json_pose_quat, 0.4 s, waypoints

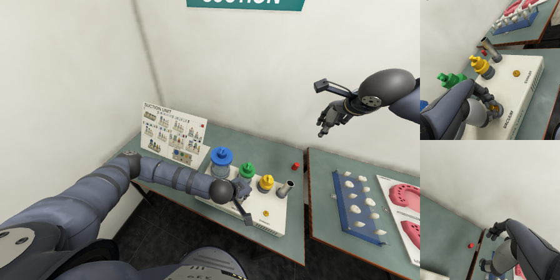R 564 -303 1141, 0 0 -100, 94 -34 0, 48, tips 15 15 124, 24 77 125, 7 78 125, -10 40 66, -21 39 60. L 374 -67 865, 0 0 -100, -73 68 0, 6, tips 16 -34 125, 24 -55 125, 6 -55 125, -10 -43 56, -22 -41 51. Base. Camera 128 16 1472, 67 13 -73, 19 -98 0
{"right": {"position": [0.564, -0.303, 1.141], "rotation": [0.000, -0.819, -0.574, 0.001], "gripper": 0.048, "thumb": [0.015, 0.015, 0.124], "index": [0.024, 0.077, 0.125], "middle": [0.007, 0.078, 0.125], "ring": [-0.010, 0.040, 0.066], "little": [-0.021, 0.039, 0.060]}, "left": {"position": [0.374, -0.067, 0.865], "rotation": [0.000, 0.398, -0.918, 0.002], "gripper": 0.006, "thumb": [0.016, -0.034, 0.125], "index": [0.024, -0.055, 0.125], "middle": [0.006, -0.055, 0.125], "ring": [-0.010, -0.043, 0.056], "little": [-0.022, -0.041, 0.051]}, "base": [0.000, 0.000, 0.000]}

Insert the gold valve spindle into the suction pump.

{"right": {"position": [0.601, -0.337, 1.071], "rotation": [0.000, -0.819, -0.573, -0.002], "gripper": 0.022, "thumb": [0.016, 0.027, 0.123], "index": [0.023, 0.070, 0.124], "middle": [0.006, 0.071, 0.124], "ring": [-0.010, 0.041, 0.066], "little": [-0.021, 0.039, 0.059]}, "left": {"position": [0.374, -0.067, 0.877], "rotation": [0.001, 0.397, -0.918, -0.002], "gripper": 0.014, "thumb": [0.015, -0.029, 0.125], "index": [0.024, -0.059, 0.125], "middle": [0.006, -0.059, 0.126], "little": [-0.021, -0.041, 0.052]}}
